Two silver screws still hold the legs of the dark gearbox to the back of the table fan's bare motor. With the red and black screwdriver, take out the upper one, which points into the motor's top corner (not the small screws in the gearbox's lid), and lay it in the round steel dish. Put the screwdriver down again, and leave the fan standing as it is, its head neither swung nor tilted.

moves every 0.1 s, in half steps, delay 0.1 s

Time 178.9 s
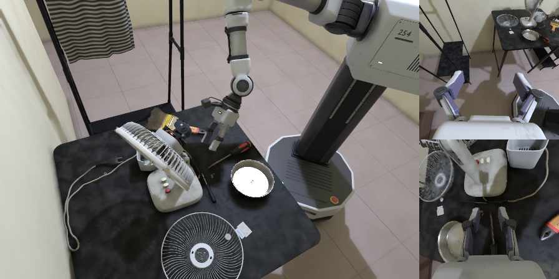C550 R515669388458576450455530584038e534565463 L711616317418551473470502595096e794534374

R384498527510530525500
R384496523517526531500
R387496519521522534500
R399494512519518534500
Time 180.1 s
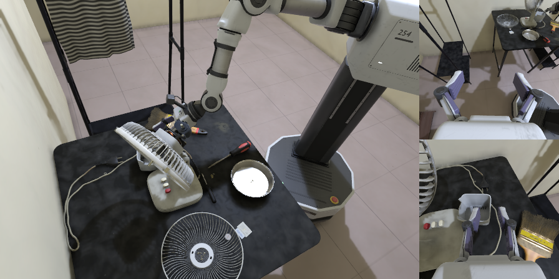C550 R474669395421559481476500597038e537569442 L711617317418551473470502595096e794534374

hold
hold
R504496502
hold
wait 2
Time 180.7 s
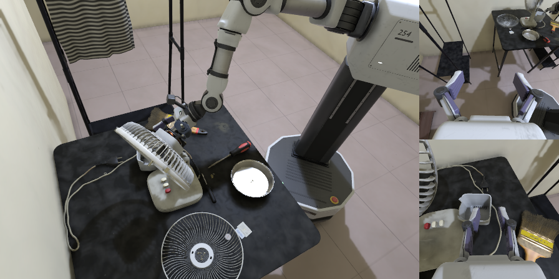C550 R474668395421559481476500597038e537569441 L711617316418551473470502595096e794534374

R490508499500500500497
R478518496
R471530495
R474536497
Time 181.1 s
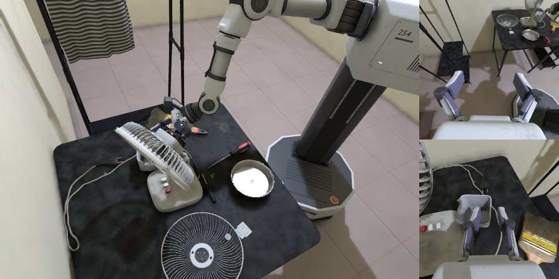C550 R471671394421559481477500597035e537571439 L711617317418551473470502595096e794534374

R484530498
R496518500
R502506502
hold
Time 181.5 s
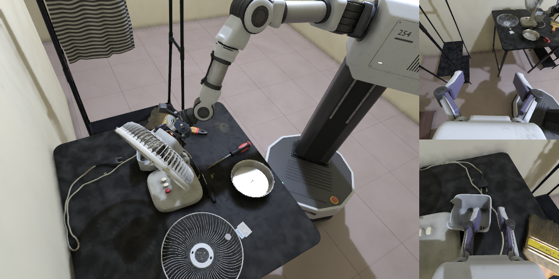C550 R468677393421559481477500597035e539577434 L711617316418551473470502595096e794534374

R502498502
R502498502500500500465
hold
hold
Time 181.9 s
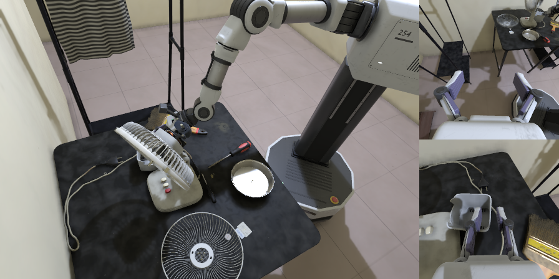C550 R468677393421559481477500597022e539577434 L711617316418551473470502595096e794534374

hold
hold
hold
R507500509
R512500517
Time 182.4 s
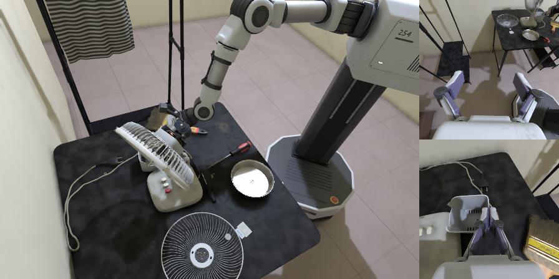C550 R468677393421559481477501597001e538577434 L711617317418551473470502595096e794534374

R519500526
R523500534
R528500538
R528500538
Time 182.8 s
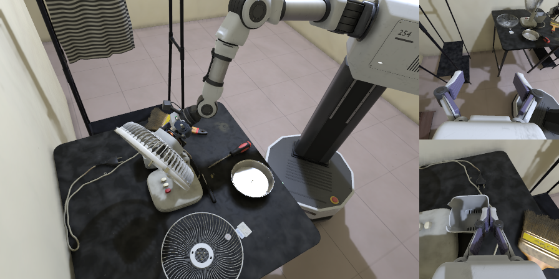C550 R471677398421559480477501597001e537576438 L711617316418551473470502595096e794534374

R526500538
R526500538
R521500532
R516500525
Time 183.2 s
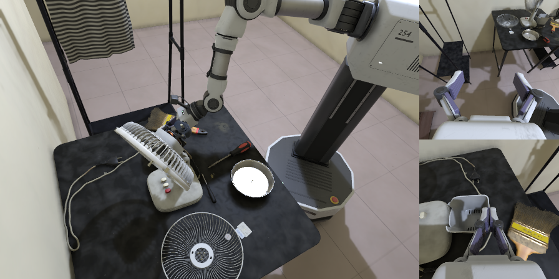C550 R476677404421559480477501597001e534574447 L711617316418551473470502595096e794534374

hold
hold
hold
R505500508
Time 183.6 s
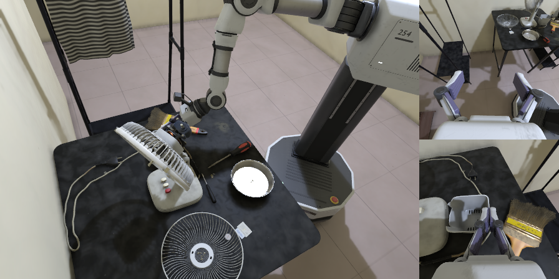C550 R478677407421559481477501597001e534574450 L711617317418551473470502595096e794534374

R507500513
R510500521
R510500523
R510500525
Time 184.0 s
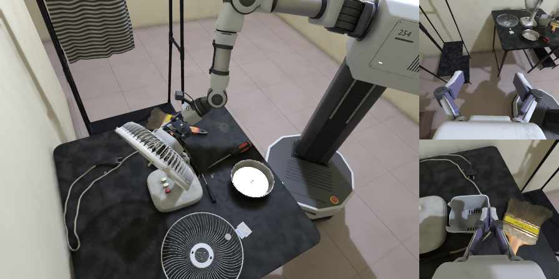C550 R480677410421559480477501597001e533574453 L711617316418551473470502595096e794534374

R510498525
R513500527
R512500525
R512500521
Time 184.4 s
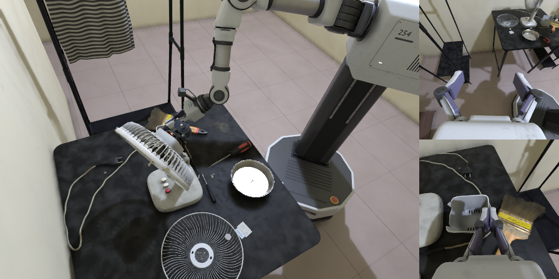C550 R482677414421559481477501597001e532575461 L711617316418551473470502595096e794534374

R508500517
hold
R503500506
hold
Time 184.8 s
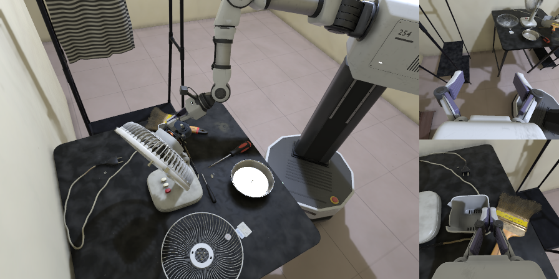C550 R483677416421559480477501597001e531577466 L711617316418551473470502595096e794534374

hold
R500500498
R497500492
R492500485
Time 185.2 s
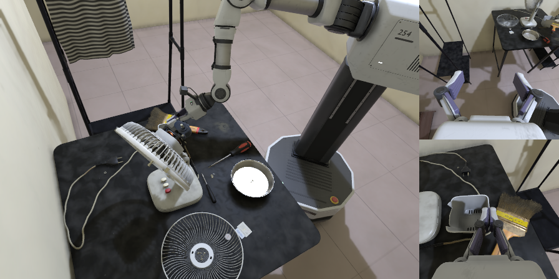C550 R483677416421559480476501597001e531576465 L711617317418551473470502595096e794534374

R488500477
R485498471
R487500471
R490500479
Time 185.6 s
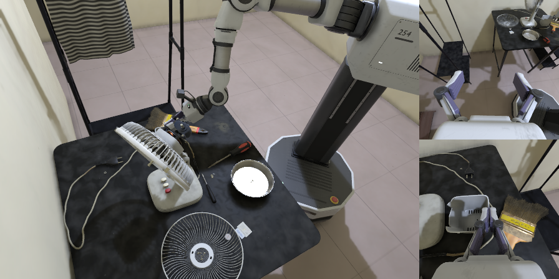C550 R480677411422559480476501597001e532575457 L711617316418551473470502595096e794534374

R495500486502500502521
R497498492
hold
R500498502
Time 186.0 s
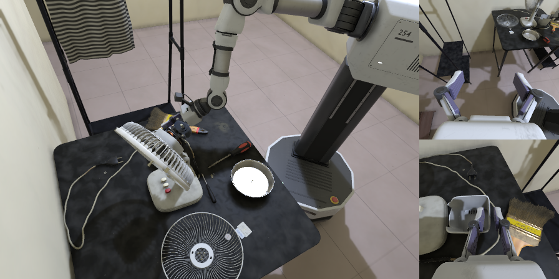C550 R479677408421559481476500597027e533574451 L711617316418551473470502595096e794534374

hold
hold
hold
R500488500498500500500
R502478500496500500500
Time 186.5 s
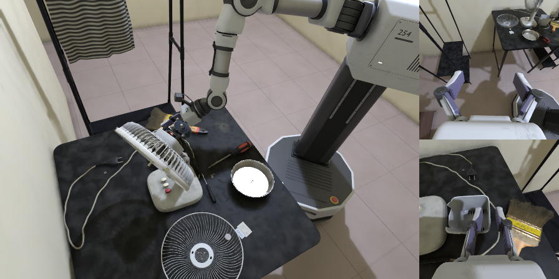C550 R479677408421559481476500597027e534574451 L711617317418551473470502595096e794534374

R508464499496500498500
R518456498
R535450489496496496500
R554450477491490493540
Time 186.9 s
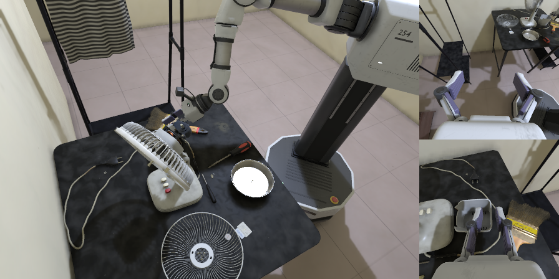C550 R481670407422559480476502597027e533572458 L711617317418551473470502595096e794534374

R571450463487484491540
R582450454485480491540
R581442448486476497528
R575432443486476501500
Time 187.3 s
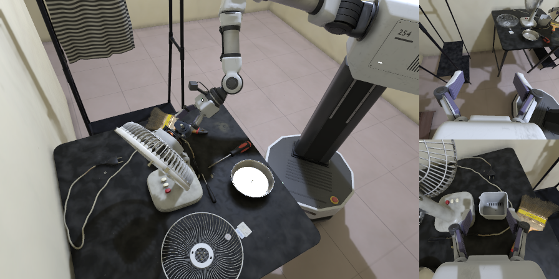C550 R495660399428561466466512593074e532570470 L711617317418551473470502595096e794534374

R559420442487476507500
R543410442487476513500
R527402443490478521500
R515400446492480525500
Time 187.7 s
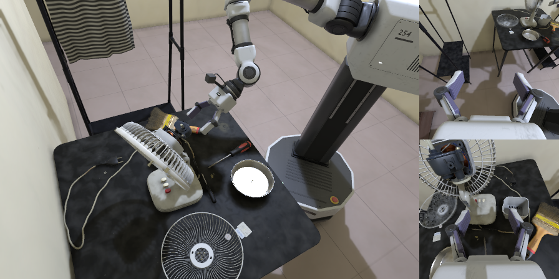C550 R506644387432554451451516586077e533566474 L711617316418551473470502595096e794534374

R504406455495484527500
R499420464496488524500
R498440476498492518500
R499462486499494512500
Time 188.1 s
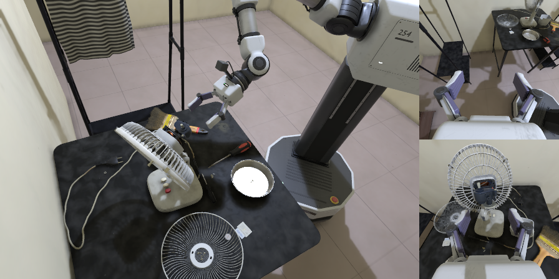C550 R507627378429540442440509580077e536557471 L711617316418551473470502595096e794534374

R500482496
hold
R500498502498500500500
R502498502
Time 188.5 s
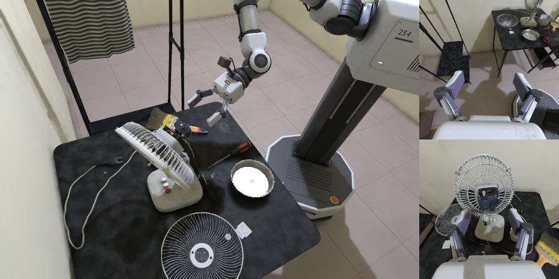C550 R506624377429538441439507579077e536555471 L711617317418551473470502595096e794534374

hold
hold
R491502495
R481508486500498500500
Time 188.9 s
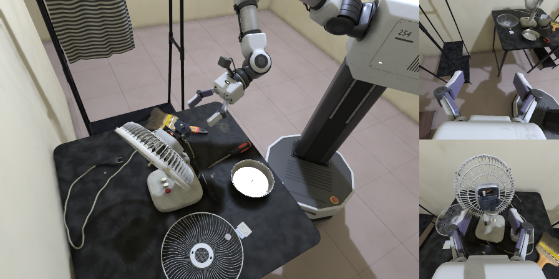C550 R506624376429537441439507579077e536555470 L711617316418551473470502595096e794534374

R468516477
R463520469500496500500
R465518469
R471514475500498500492
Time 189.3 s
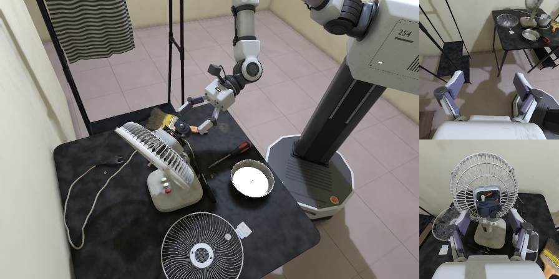C550 R499628371430537439437507577077e538553462 L711617316418551473470502595096e794534374

R480510484
R487504491
hold
hold
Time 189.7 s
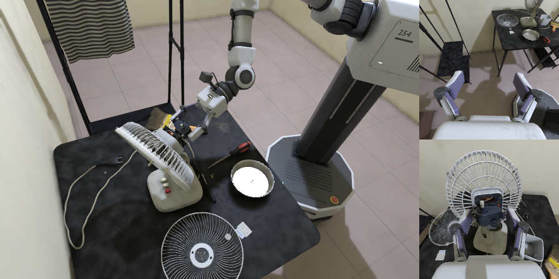C550 R495630367430537439437507577069e539552455 L711617316418551473470502595096e794534374

hold
R502498502500500500490
hold
hold
hold
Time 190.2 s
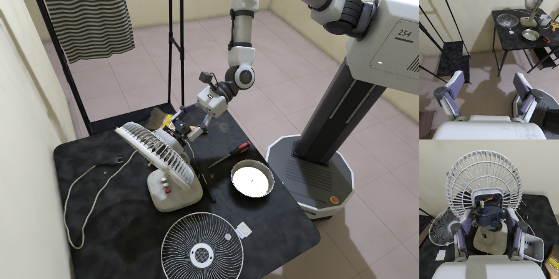C550 R495630367430538439437507577059e539552454 L711617316418551473470502595096e794534374

R500498502500500500489
hold
hold
hold
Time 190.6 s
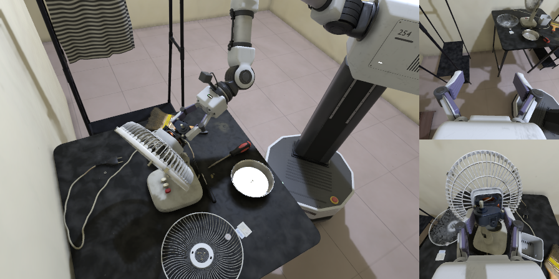C550 R495630367430538439437508577056e539552454 L711617317418551473470502595096e794534374

R502498502500500500492
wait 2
R502498502500500502500
R502498502500502502500
R504498502500502504500
R506498501499504506500
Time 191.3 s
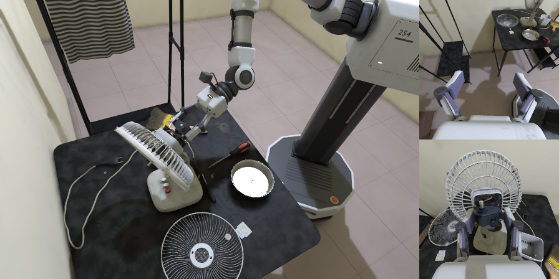C550 R495630367430537440437507578056e539552454 L711617317418551473470502595096e794534374

R508498501499504506500
R510498503499504506500
R510498503501504506500
R510498501501506508500
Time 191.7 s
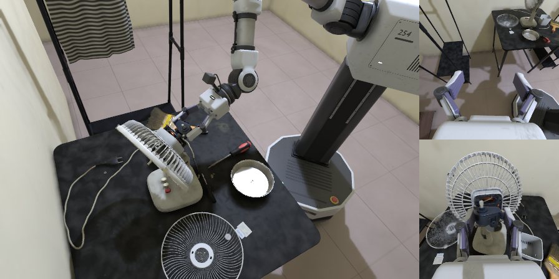C550 R496630367426535442440506580056e540551450 L711617316418551473470502595096e794534374

R508500501499506508500
R508500501499504508500
R508500503501504506500
R508500503501504506500
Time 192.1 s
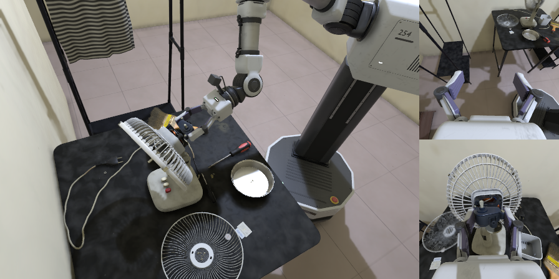C550 R498630367423531445443503582056e542550445 L711617316418551473470502595096e794534374

R508502501501504506500
R506502501
hold
R502502502500500502500
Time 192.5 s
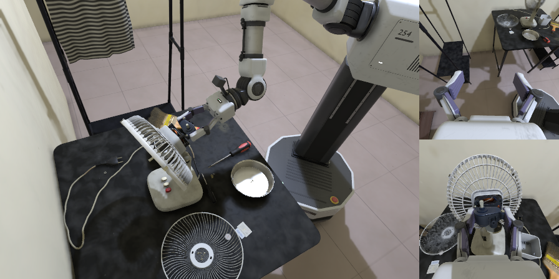C550 R499629367420528447446502584056e544549441 L711617317418551473470502595096e794534374

hold
hold
R502502502500498500490
hold
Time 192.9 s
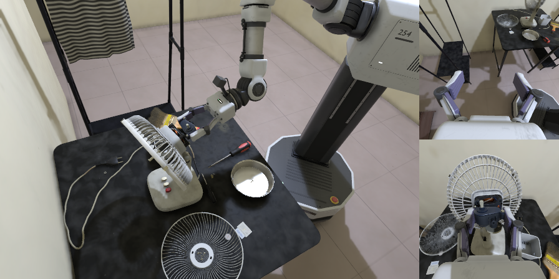C550 R499629367420528448446502584056e544549441 L711617317418551473470502595096e794534374

R502504502
hold
R502506502
hold
R502508502
R502508502502500500500
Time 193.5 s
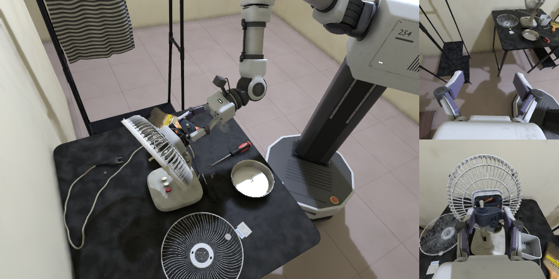C550 R499629367420528447446502584056e544550441 L711617317418551473470502595096e794534374

hold
R500510502
hold
hold
hold
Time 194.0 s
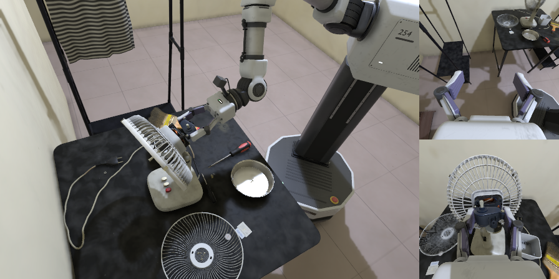C550 R499629367419527448446502584056e544550440 L711617317418551473470502595096e794534374

hold
R502510502
R502512502
hold
R500514502
R500516502
hold
R502518502
R502520502
hold
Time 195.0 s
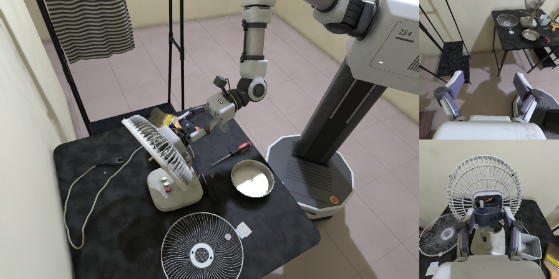C550 R499629367419527448446502584056e544550440 L711617317418551473470502595096e793534373

R500522502
hold
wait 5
R502524502
R502526502
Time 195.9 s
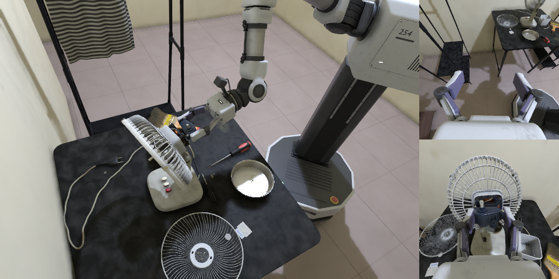C550 R499629367419526448446502584056e544550439 L712617317418551473470502595096e793534373

hold
R500528502
R500530502
R500532502
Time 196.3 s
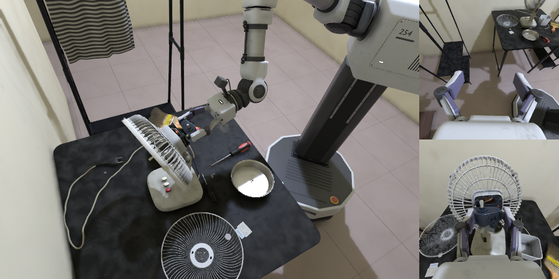C550 R499630367419525448446502584056e544550438 L712616317418551473470502595096e793534373

hold
R500534502
hold
hold
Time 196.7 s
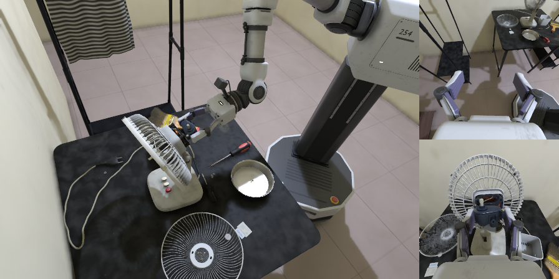C550 R499631367419526447446501584056e545551438 L712617317418551473470502595096e793534373

hold
hold
hold
hold
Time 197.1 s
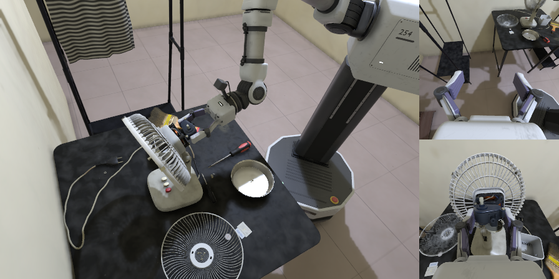C550 R499631367419526447446502584055e544551438 L712617317418551473470502595096e793534373

hold
R496520504
R494518505503500494500
R492516505
R494514505503500494500
R494510505
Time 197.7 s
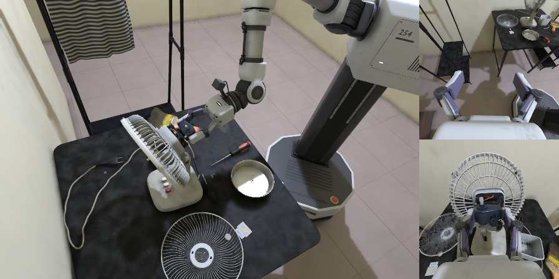C550 R498631366420527447445502584055e544551439 L711617316418551473470502595096e793534373

R494508503504500496500
R494506503504500496500
R494504505504500496500
R496502504
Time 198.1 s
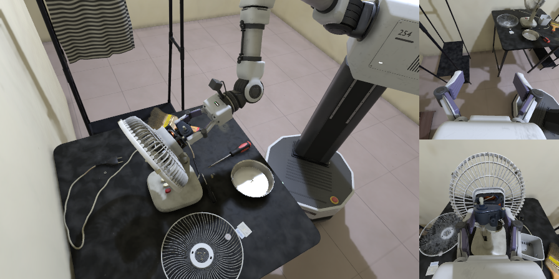C550 R497631366421530447445502584055e544550440 L711617316418551473470502595096e794534374

hold
R496502504502502498522
hold
hold
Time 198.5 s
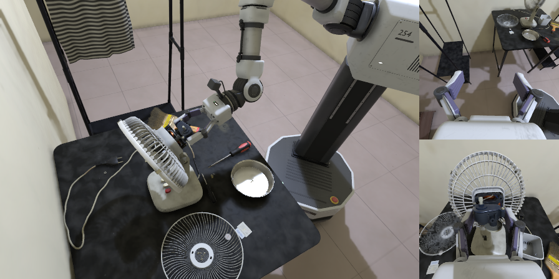C550 R496632366421531447445503584070e544550440 L711617316418551473470502595096e794534374

hold
hold
R502498502
hold
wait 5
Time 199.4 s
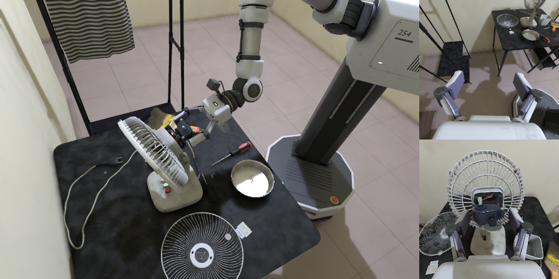C550 R496632366421532448446502584077e544550440 L711617316418551473470502595096e794534374

hold
R509496509
R522490518
R535484527502498502500
R541482528507496505500
R530486523523490514500
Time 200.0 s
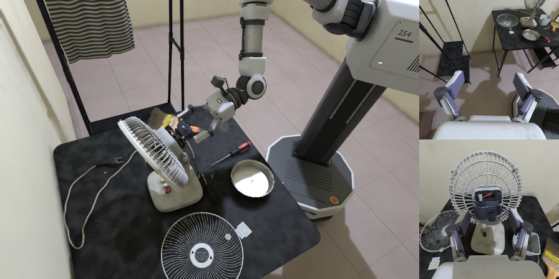C550 R500630369421532448445502584077e543549444 L711617316418551473470502595096e794534374

R518492516543484524500
R507496509558478535500
R501498508562474538500
R499498506566472538500
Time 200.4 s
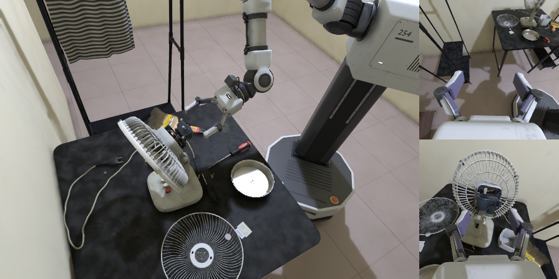C550 R504629372421534448439472574077e542548449 L711617317418551473470502595096e794534374

R499498508566472540500
R501498508568472542500
R501498506568472542500
R501498506568472540500
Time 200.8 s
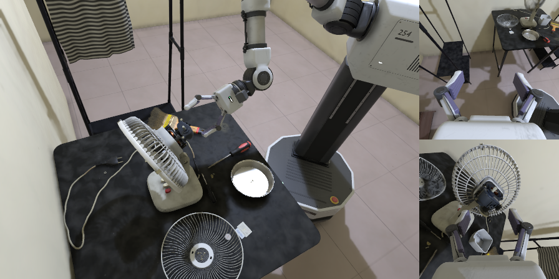C550 R504629373422536449442428538077e542548451 L711617317418551473470502595096e794534374

R499498506566474540500
R501498506555478533500
R500498504541484524500
R500498504521492512500
